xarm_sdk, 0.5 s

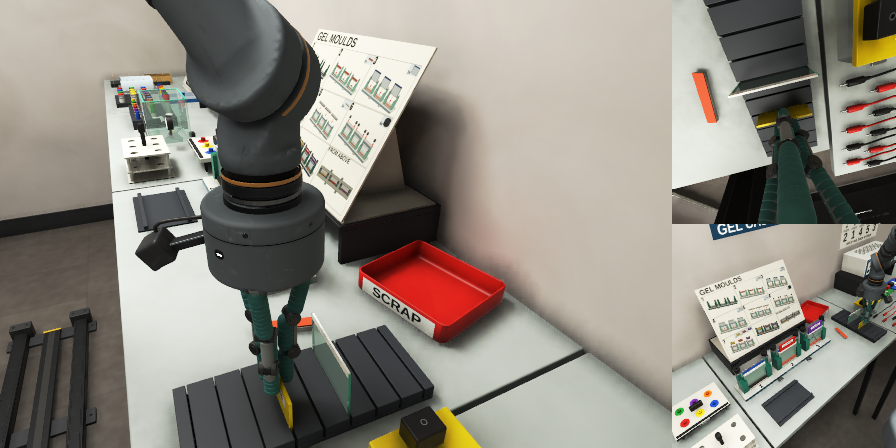R 499 -353 58, 0 -1 -100, 47 -88 1, 8. Base. Camera 410 -656 399, 40 79 -47, 90 -44 2
arm.set_servo_cartesian([498.9, -352.8, 57.6, 179.7, 0.3, 27.9])
arm.set_gripper_position(53)
base.move(0.0, 0.0, 0.0)

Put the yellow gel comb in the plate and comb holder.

arm.set_servo_cartesian([498.9, -352.8, 55.8, 179.4, -0.1, 27.9])
arm.set_gripper_position(187)
